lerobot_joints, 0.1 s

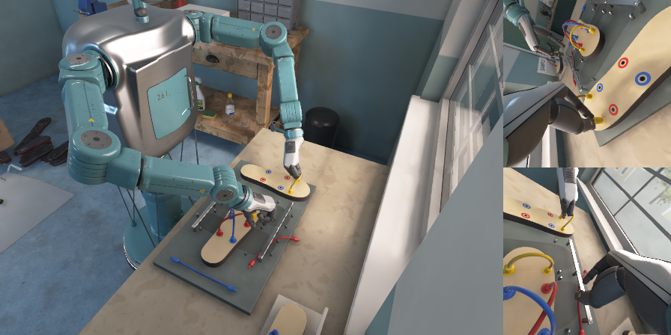R joints 90 44 -106 84 91 -31 -7, 577 -201 98, 0 0 -100, 71 70 0, 9, tips 15 30 125, 15 64 125, 7 43 74. L joints 98 19 -126 78 84 -18 -20, 593 73 69, 37 17 -91, -19 98 10, 0, tips 11 -39 125, 16 -54 126, 7 -44 69. Torso joints 296. Base. Camera 806 -745 817, -33 68 -65, 89 46 3
{"right_j1.pos": 90.4, "right_j2.pos": 44.5, "right_j3.pos": -106.2, "right_j4.pos": 83.8, "right_j5.pos": 91.3, "right_j6.pos": -31.2, "right_j7.pos": -7.0, "right_grip.pos": 9, "right_thumb_x.pos": 15.4, "right_thumb_y.pos": 29.9, "right_thumb_z.pos": 124.8, "right_index_x.pos": 15.3, "right_index_y.pos": 63.8, "right_index_z.pos": 125.3, "right_middle_x.pos": 6.6, "right_middle_y.pos": 43.3, "right_middle_z.pos": 74.2, "left_j1.pos": 98.1, "left_j2.pos": 19.2, "left_j3.pos": -126.3, "left_j4.pos": 77.6, "left_j5.pos": 84.3, "left_j6.pos": -18.0, "left_j7.pos": -20.0, "left_grip.pos": 0, "left_thumb_x.pos": 11.0, "left_thumb_y.pos": -39.3, "left_thumb_z.pos": 124.8, "left_index_x.pos": 16.1, "left_index_y.pos": -54.2, "left_index_z.pos": 126.3, "left_middle_x.pos": 6.7, "left_middle_y.pos": -43.8, "left_middle_z.pos": 69.2, "t1.pos": 296.0, "forward.pos": 0.0, "left.pos": 0.0, "turn_left.pos": 0.0}

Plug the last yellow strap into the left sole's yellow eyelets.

{"right_j1.pos": 90.5, "right_j2.pos": 44.3, "right_j3.pos": -106.1, "right_j4.pos": 83.6, "right_j5.pos": 91.6, "right_j6.pos": -31.5, "right_j7.pos": -7.2, "right_grip.pos": 9, "right_thumb_x.pos": 15.4, "right_thumb_y.pos": 29.7, "right_thumb_z.pos": 124.9, "right_index_x.pos": 15.1, "right_index_y.pos": 64.1, "right_index_z.pos": 125.3, "right_middle_x.pos": 6.6, "right_middle_y.pos": 43.3, "right_middle_z.pos": 73.5, "left_j1.pos": 95.1, "left_j2.pos": 20.3, "left_j3.pos": -123.8, "left_j4.pos": 76.9, "left_j5.pos": 82.7, "left_j6.pos": -19.6, "left_j7.pos": -21.2, "left_grip.pos": 0, "left_thumb_x.pos": 15.2, "left_thumb_y.pos": -50.3, "left_thumb_z.pos": 121.7, "left_index_x.pos": 17.6, "left_index_y.pos": -43.2, "left_index_z.pos": 123.1, "left_middle_x.pos": 6.7, "left_middle_y.pos": -43.8, "left_middle_z.pos": 69.4, "t1.pos": 294.8, "forward.pos": 0.0, "left.pos": 0.0, "turn_left.pos": 0.0}
